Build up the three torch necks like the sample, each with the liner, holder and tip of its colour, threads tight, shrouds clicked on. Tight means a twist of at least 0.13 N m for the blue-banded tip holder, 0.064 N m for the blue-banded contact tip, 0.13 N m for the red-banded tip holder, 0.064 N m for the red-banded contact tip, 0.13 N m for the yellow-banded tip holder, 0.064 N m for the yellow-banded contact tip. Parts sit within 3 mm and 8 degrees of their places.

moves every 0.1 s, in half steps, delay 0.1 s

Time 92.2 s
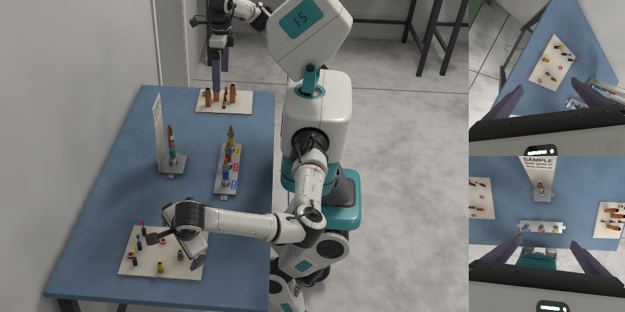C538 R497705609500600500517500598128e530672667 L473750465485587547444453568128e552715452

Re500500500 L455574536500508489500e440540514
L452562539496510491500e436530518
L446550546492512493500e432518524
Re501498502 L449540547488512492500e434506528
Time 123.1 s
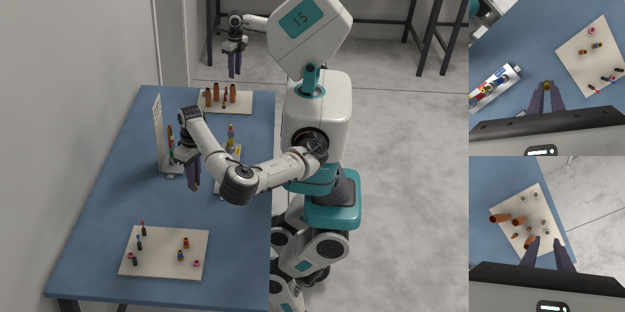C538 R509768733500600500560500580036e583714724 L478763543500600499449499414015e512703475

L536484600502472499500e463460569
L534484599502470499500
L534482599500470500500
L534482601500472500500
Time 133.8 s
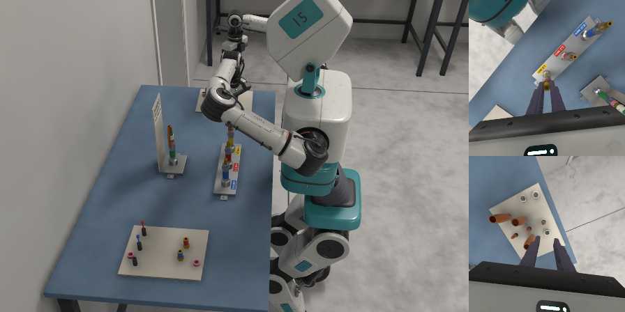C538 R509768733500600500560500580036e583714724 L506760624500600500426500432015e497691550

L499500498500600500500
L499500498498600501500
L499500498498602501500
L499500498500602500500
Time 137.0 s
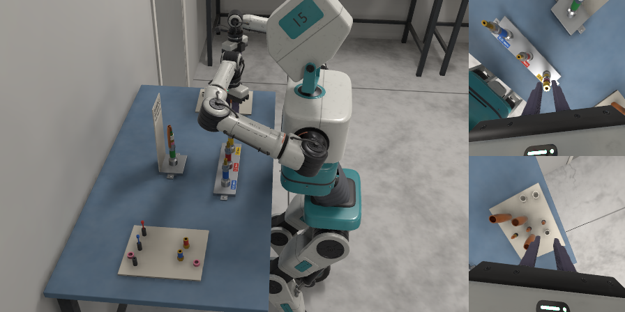C538 R509768733500600500560500580036e583714724 L506760624500600500417500556025e494699551

L500500500502394499500
L500500500502396499500
L500500500500396500500
L500500500500394500500e511472500
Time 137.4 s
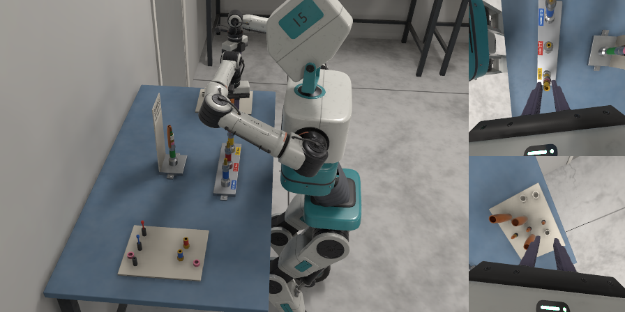C538 R509768733500600500560500580036e583714724 L506760624500600500402500479025e495695550

L500498500500394500500
L500498500500396500500
L500500500500396500500
L500500500500394500500
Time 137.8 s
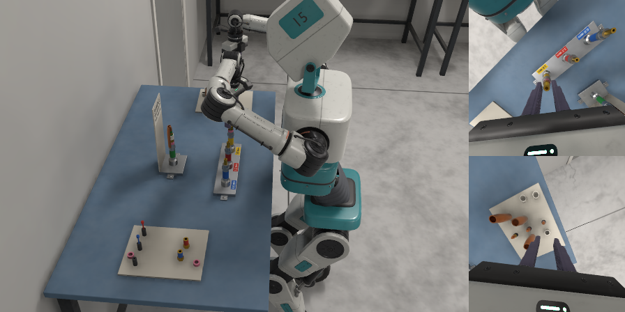C538 R509768733500600500560500580036e583714724 L506760624500600500448500415025e497690550

L500500500500396500500
L500500500500396500500
L500500500500394500500
L500500500500396500500
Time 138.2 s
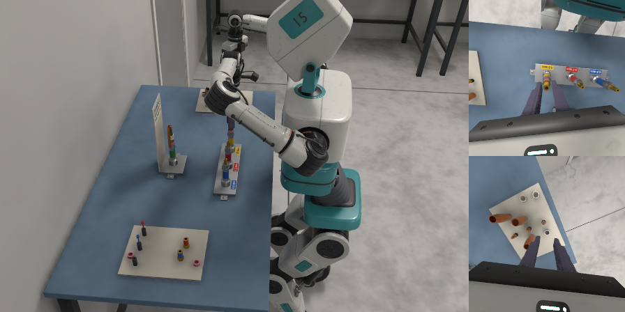C538 R509768733500600500560500580036e583714724 L506760624500600500526500403025e500684550

L500500500500398500475e525466506
L500500500500408500500
L500500500500426500500
L500500500500458500500
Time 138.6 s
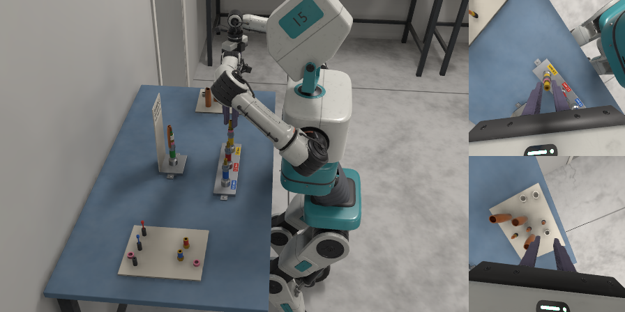C538 R509768733500600500560500580036e583714724 L506760624500600500586500448025e505677551

hold
hold
hold
L500500500
L500500500500500500500
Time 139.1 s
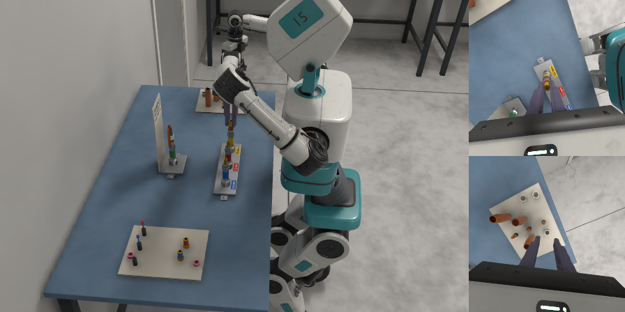C538 R509768733500600500560500580036e583714724 L506760624500600500594500465015e507676551

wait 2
L500500500500532500500
L500500500500564500500
L500500500500584500500
L500500500500596500500
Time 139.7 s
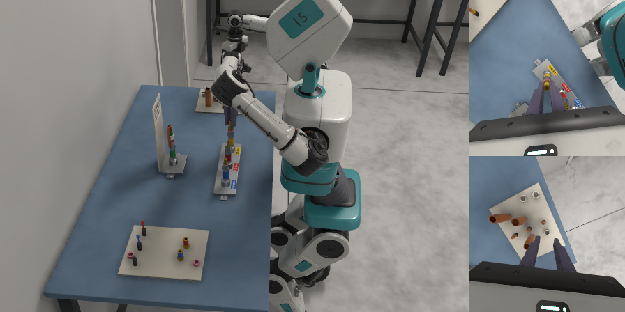C538 R509768733500600500560500580036e583714724 L506761624500600500578500437015e505678551

L500500500500602500500
L500500500499604498500
L500500500499602498500
L500500500500602500500
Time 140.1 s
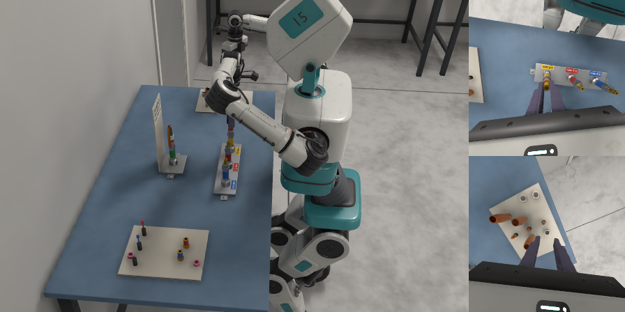C538 R509768733500600500560500580036e583714724 L506761624500600500511500401015e500684550

L500500500500604500500
L500500500500604500500
L500500500500602500500
L500500500500602500500
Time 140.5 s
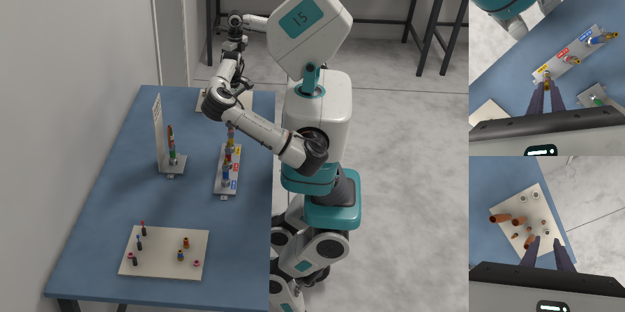C538 R509768733500600500560500580036e583714724 L506761624500600500437500422015e497690550

L500500500500602500500
L500500500500604500500
L500500500500604500500
L499500498500602500500
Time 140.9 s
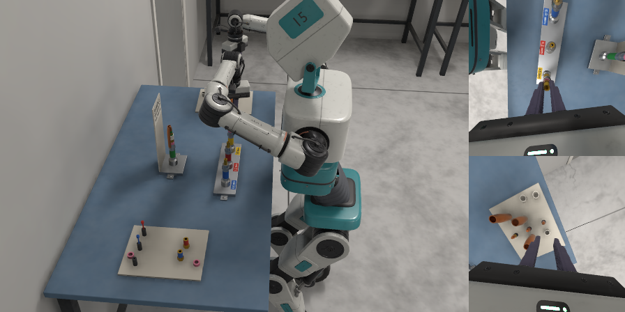C538 R509768733500600500560500580036e583714724 L506761624500600500400500491015e495696550

L499500498500602500500
L499500498500604500500
L500500500500604500500
L500500500500602500500
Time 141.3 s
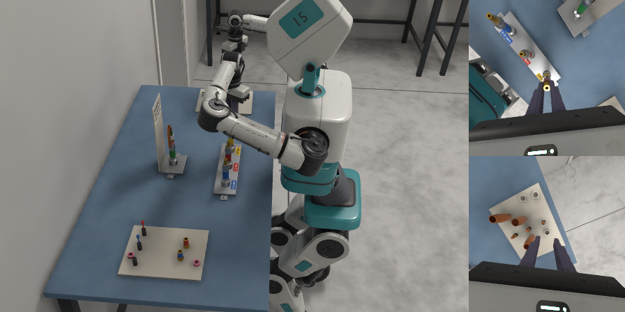C538 R509768733500600500560500580036e583714724 L506761624500600500423500564015e493700550

L500500500500602500500
L499500498500602500500
L500500500500604500500
L500500500500604500500
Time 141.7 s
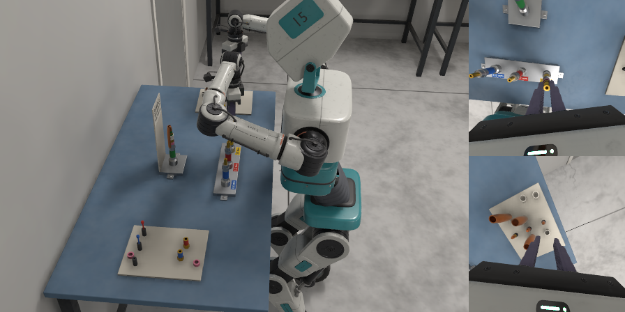C538 R509768733500600500560500580036e583714724 L506761624500600500492500600015e492704551

L500500500500602500500
L498500501500602500500
L498500501500604500500
L500500500500602500514
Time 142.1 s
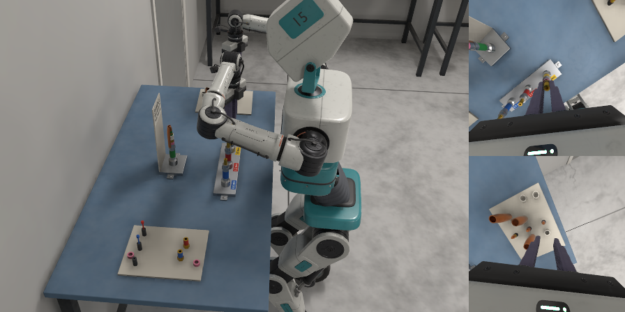C538 R509768733500600500560500580036e583714724 L506761624500600500565500576015e492708551

L500500500500586500513
L500500500500564500500
L500500500500522500500
L500500500500478500500e502482495
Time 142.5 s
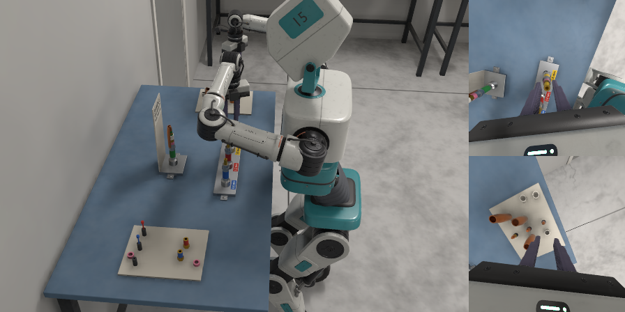C538 R509768733500600500560500580036e583714724 L506761624501600500596499529029e492710552

L500500500500438500500e506462493
L500500500500408500500
L500502500500398500500
L500502500500396500500e505480496
